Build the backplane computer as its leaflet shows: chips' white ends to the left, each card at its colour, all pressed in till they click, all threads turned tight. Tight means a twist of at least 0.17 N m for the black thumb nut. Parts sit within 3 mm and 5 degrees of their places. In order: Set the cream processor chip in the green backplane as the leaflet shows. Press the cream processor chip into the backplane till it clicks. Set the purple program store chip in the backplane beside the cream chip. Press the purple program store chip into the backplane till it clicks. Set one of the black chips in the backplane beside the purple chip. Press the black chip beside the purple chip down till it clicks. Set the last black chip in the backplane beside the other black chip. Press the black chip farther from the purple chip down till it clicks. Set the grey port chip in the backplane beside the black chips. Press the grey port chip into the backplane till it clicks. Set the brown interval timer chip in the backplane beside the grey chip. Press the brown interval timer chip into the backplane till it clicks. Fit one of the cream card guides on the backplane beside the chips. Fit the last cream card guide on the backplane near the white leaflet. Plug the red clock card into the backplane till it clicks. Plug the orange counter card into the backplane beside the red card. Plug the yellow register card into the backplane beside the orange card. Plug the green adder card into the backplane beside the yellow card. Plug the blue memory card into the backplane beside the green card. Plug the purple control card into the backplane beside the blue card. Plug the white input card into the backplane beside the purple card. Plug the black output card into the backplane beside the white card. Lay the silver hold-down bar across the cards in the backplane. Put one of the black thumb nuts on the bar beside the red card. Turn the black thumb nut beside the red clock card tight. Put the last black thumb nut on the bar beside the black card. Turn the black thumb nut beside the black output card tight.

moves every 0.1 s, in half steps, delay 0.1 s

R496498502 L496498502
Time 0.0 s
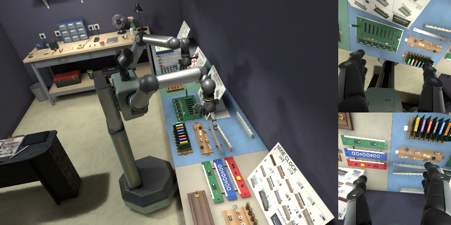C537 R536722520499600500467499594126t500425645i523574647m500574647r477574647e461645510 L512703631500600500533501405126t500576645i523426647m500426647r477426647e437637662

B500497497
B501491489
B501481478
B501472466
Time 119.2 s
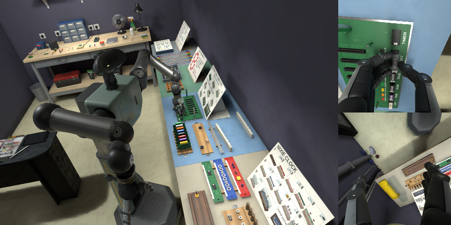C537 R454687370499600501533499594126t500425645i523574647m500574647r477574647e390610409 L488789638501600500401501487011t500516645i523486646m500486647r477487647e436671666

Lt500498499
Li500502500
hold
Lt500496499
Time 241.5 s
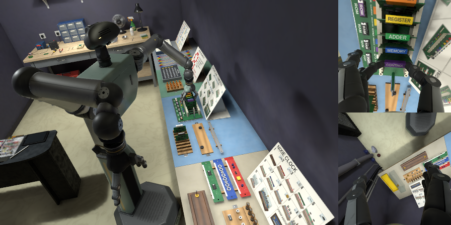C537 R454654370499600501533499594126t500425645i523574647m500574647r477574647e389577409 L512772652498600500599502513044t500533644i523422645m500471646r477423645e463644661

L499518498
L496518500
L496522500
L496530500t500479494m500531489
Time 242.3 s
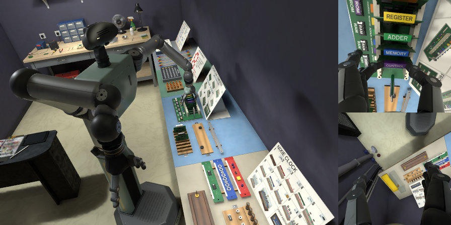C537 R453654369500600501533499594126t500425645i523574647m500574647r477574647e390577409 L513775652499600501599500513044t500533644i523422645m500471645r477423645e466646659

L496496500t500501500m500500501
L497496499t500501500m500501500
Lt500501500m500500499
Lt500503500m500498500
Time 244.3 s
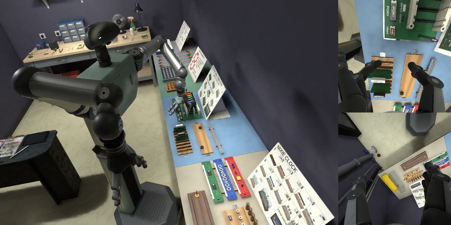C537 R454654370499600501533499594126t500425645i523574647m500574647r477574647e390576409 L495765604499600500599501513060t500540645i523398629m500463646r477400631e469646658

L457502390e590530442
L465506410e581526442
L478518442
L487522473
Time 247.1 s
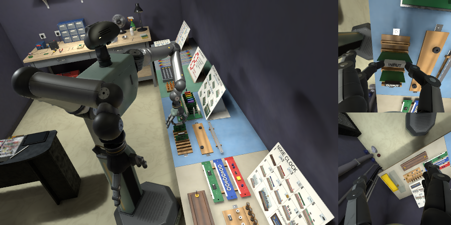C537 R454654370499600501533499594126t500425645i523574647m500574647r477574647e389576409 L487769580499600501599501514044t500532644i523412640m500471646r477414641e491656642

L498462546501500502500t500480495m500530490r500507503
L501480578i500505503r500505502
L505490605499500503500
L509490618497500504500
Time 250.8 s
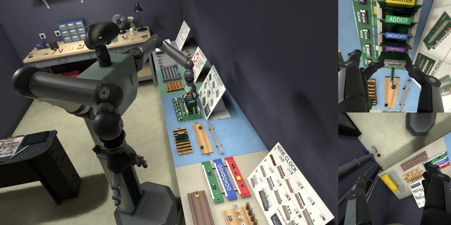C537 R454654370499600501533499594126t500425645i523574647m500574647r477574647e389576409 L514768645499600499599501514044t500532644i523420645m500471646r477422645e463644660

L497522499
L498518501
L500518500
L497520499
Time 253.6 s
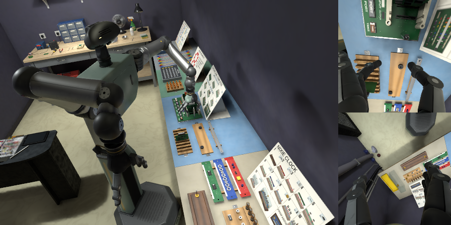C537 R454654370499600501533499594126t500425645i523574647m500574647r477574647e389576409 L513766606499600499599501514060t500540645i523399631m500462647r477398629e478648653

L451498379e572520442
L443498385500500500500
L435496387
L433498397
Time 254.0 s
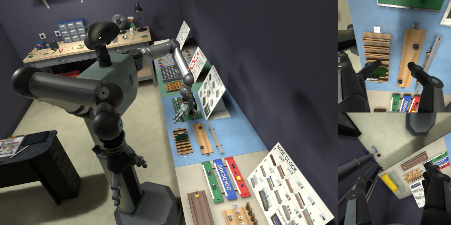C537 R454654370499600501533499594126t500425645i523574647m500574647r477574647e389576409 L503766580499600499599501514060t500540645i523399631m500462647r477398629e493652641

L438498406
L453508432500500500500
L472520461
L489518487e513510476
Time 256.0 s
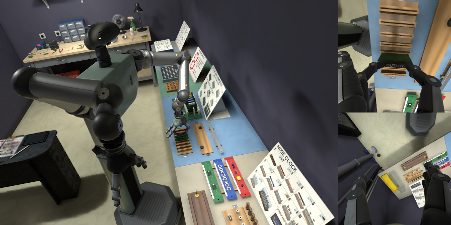C537 R454654370499600501533499594126t500425645i523574647m500574647r477574647e389576409 L490775558498600502599501513044t500533644i523402633m500472646r477405635e507665619

Li500507505r500504503
Lt500476493i500506504m500534487
Lt500477494m500533488
L498488501t500478494i500505503m500531489r500499499
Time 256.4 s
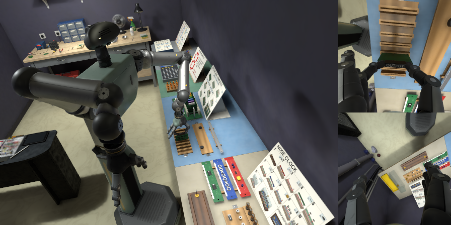C537 R454654370499600501533499594126t500425645i523574647m500574647r477574647e389576409 L490775558499600502599501513044t500533644i523410639m500472646r477411640e507665619

L499466503t500479494i500505503m500530489
L500448504t500480495i500505503
L499442507t500481495i500504502m500529490r500498499
L506448526i500503502
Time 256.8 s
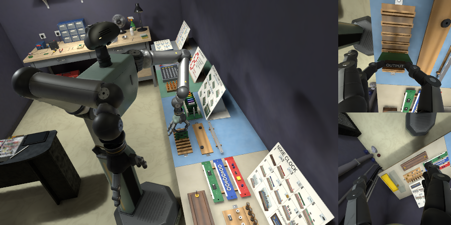C537 R454654370499600501533499594126t500425645i523574647m500574647r477574647e389576409 L490767559498600502599501513044t500533644i523415642m500471646r477414642e507662620

L517460556501500502500i500503501m500528490
L527464587i500503501
L532464605499500503500i500501500e426450599
L533462613i500503501
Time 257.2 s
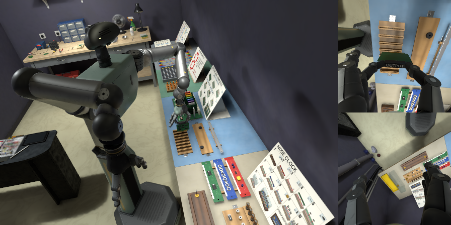C537 R454654369499600501533499594126t500425645i523574647m500574647r477574647e389576409 L494758572497600502599502513044t500533644i523419644m500471646r477412641e500654633

L533462613
L533462611501500502500
L535460612499500503500
L536460609499500503500
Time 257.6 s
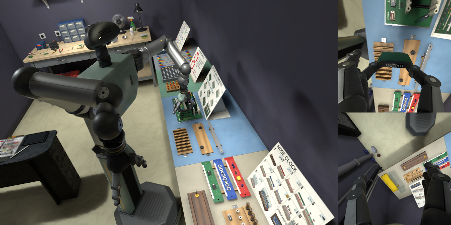C537 R454654370500600501533499594126t500425645i523574647m500574647r477574647e389576409 L502750596496600501599504513044t500533644i523421644m500471646r477412641e479646653

L535460612
L533466611501500502500
L533472613
L533494607501500502500
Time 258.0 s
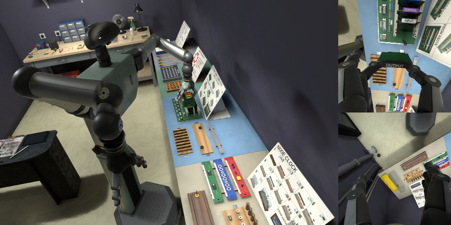C537 R454654370499600501533499594126t500425645i523574647m500574647r477574647e389576409 L510743620494600500599506513044t500533644i523421644m500471646r477412641e462643661

L531530594499500503500
L523564565
L510586529
L500584504
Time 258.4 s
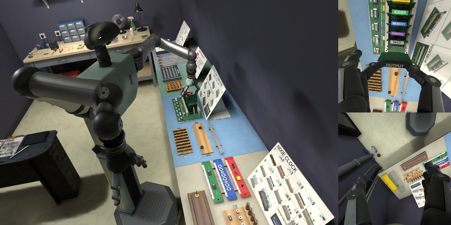C537 R454654370499600501533499594126t500425645i523574647m500574647r477574647e390576409 L516751638492600499599508513044t500533644i523421645m500471646r477412641e461643661

L496564497
L496538497
hold
L497500499
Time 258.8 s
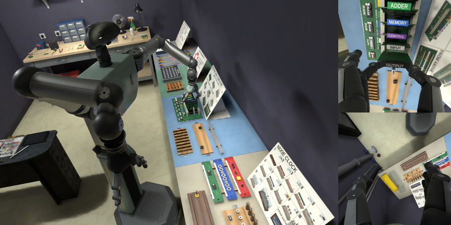C537 R454654370499600501533499594126t500425645i523574647m500574647r477574647e389576409 L516764638492600500599508513044t500533644i523421645m500471646r477412641e467645659

hold
hold
hold
hold
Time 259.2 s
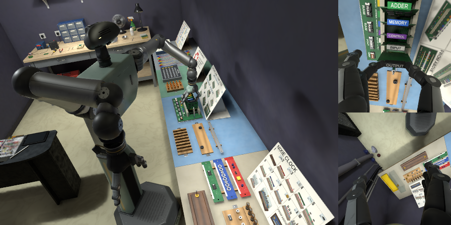C537 R454654370499600501533499594126t500425645i523574647m500574647r477574647e389576409 L516764638493600500599507513044t500533644i523421645m500471646r477412641e467645659

hold
hold
L498504501
L500512500498502501500
L500514500
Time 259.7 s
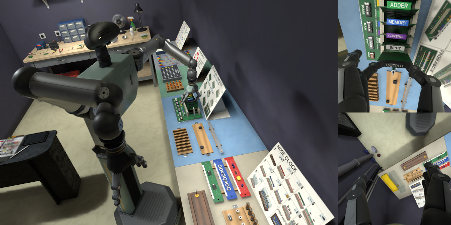C537 R454654370499600501533499594126t500425645i523574647m500574647r477574647e389576409 L516765638493600500599507513044t500533644i523421645m500471646r477412641e467645659

L500514500500500500500
L496512500501500493500
L488510499501500488500
L488504499502500490500
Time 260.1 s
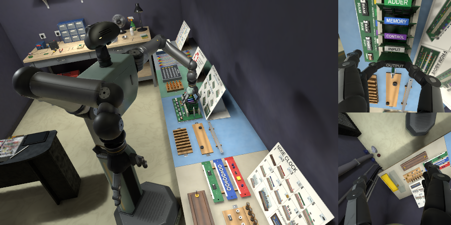C537 R454654370499600501533499594126t500425645i523574647m500574647r477574647e389576409 L516768638495600499599505513044t500533644i523421645m500471646r477412641e468646658

hold
hold
hold
hold
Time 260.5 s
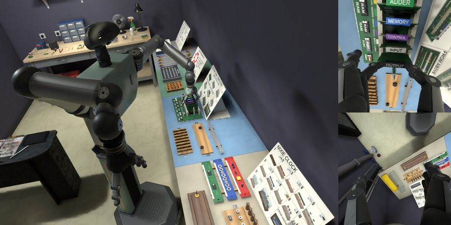C537 R454654370499600501533499594126t500425645i523574647m500574647r477574647e389576409 L515768638498600500599502513044t500533644i523421645m500471646r477412641e466645659

hold
L496510500
L496522500
L497524499
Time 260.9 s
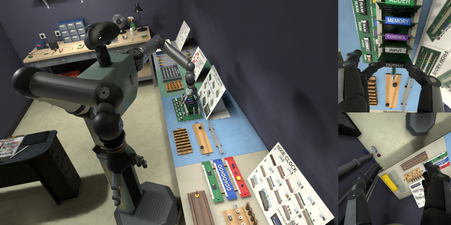C537 R454654370499600501533499594126t500425645i523574647m500574647r477574647e389576409 L515770638498600500599502513044t500533644i523421645m500471646r477412641e467645659

L498520501
L498518501
L497520499
L496522500
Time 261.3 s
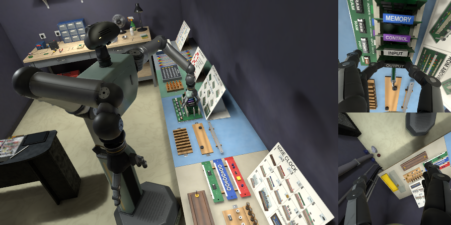C537 R454654370499600501533499594126t500425645i523574647m500574647r477574647e389576409 L515774637498600500599502513044t500533644i523421645m500471646r477412641e469647658

L496528502t500479495i500501501m500530490
L496530502t500478494m500534488
L496526502t500482496i500501500m500528492
L496514502t500494499i500500499m500510499
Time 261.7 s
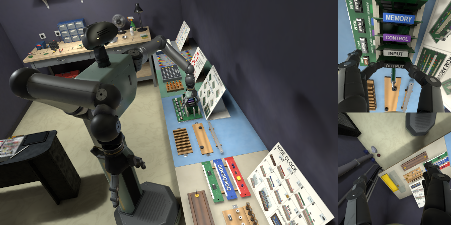C537 R453654369500600501533499594126t500425645i523574647m500574647r477574647e390576409 L515775637500600501599500513044t500532644i523422645m500471645r477412641e470647657

L496500502t500501500i500499499m500500501
L498496501
L498496501t500501500i500499500m500499500
L496496500t500501500
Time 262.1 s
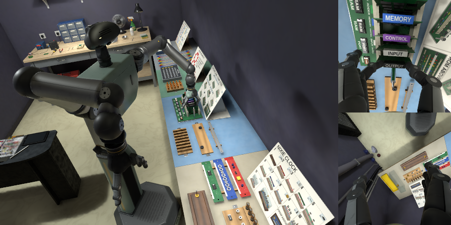C537 R454654370499600501533500594126t500425645i523574647m500574647r477574647e390577409 L515774638498600500599502512048t500533644i523421644m500468646r477412641e469647658

Lt500503500m500499499
Lt500506501i500493496m500495500r500495497
Lt500507501i500485491r500491493
Lt500505501i500483490m500495501r500493495
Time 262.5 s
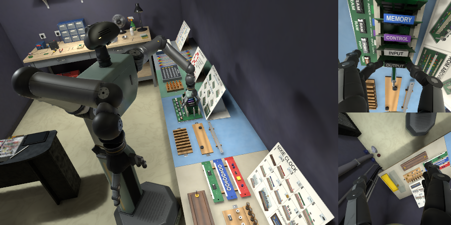C537 R454654370499600501533499594126t500425645i523574647m500574647r477574647e389576409 L515774638498600500599502512054t500537644i523418643m500466645r477410639e469647658

L498492501t500497500i500482488m500502501r500489491
L499472498t500492500m500507501
L502454490t500488500m500511500
L512446465t500498500m500503500
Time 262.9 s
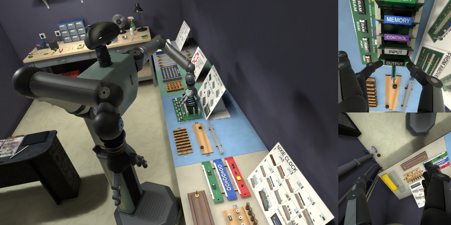C537 R454654370499600501533499594126t500425645i523574647m500574647r477574647e389576409 L515770637498600500599502513051t500536645i523399630m500467647r477400632e468646658

L525452438t500486497i500501501m500520495r500499499
L536480415t500498500i500499499m500502500r500498498
L546508399499498503500t500496500m500502500
L548524394t500488498i500501500m500515496r500499499
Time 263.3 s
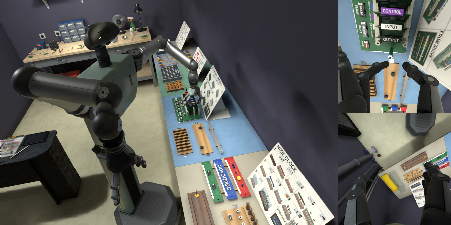C537 R454654370500600501533499594126t500425645i523574647m500574647r477574647e390576409 L521764623498600500599502513031t500527644i523398630m500478645r477400632e471646657

L547526392t500501501i500501500m500498501r500498498
L545526393t500500501i500498498r500496496
L544524396500500500500t500504501r500496496e579524425
L545524393i500496496
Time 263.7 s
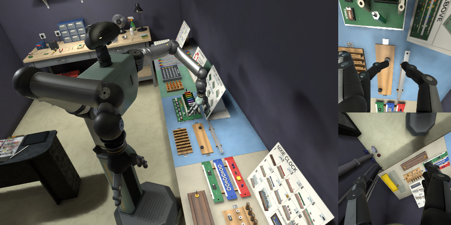C537 R454654370499600501533499594126t500425645i523574647m500574647r477574647e389576409 L532770600497600500599503513030t500525645i523402633m500478646r477401632e489653644

L544524396500500500500i500496496
L543528394
L543530398498500501500i500498498
L538542414
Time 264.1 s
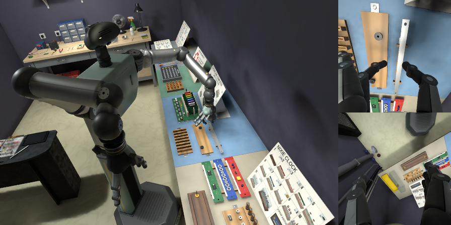C537 R454654370499600501533499594126t500425645i523574647m500574647r477574647e389576409 L543776577496600500599504513034t500526645i523401632m500475647r477401633e505659626

L527550433
L516546461
L507536483i500495496
L500518496
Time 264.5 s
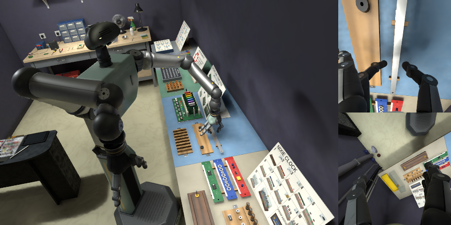C537 R454654369499600501533499594126t500425645i523574647m500574647r477574647e389576409 L548785565496600500599504513034t500526645i523402634m500475647r477401633e511667609

Li500497497
L499498503i500497497
Li500497497
hold
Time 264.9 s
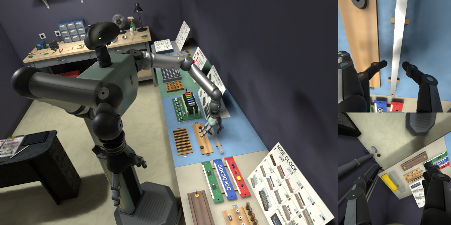C537 R454654370499600501533499594126t500425645i523574647m500574647r477574647e389576409 L548787564496600499599504513034t500526645i523401633m500475647r477401633e511669607

hold
hold
L499512503i500497497m500501500
L499524503
L499528503t500494499i500498499m500509498r500497498
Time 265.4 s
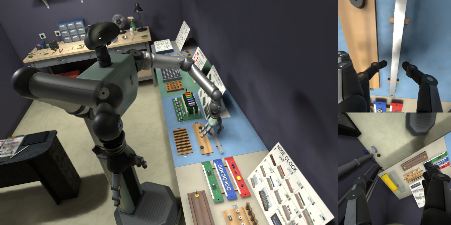C537 R454654370499600501533499594126t500425645i523574647m500574647r477574647e389576409 L549789564496600500599504513033t500526645i523400632m500475647r477401633e511669607

L500524500t500499500i500497497m500501500r500496497
L498516501t500496500m500503500
L498506501t500494500m500503501
L499502503t500496500
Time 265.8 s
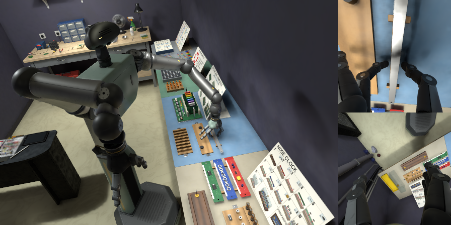C537 R454654370499600501533499594126t500425645i523574647m500574647r477574647e389576409 L549794564496600499599504513027t500524645i523398630m500479646r477399630e511672604

Lt500496500m500504500
L496500502t500496500m500505500
Lt500496500
Lt500499500m500502500
